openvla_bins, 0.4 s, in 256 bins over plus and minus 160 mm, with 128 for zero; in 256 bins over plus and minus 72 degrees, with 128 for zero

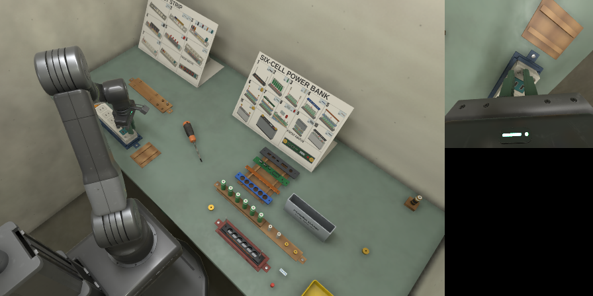R -366 -76 1309, -1 54 84, -12 83 -54, 16. Base. Camera 1944, 1 -54 -84

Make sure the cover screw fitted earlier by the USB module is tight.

128 131 133 128 110 101 36 128 128 128
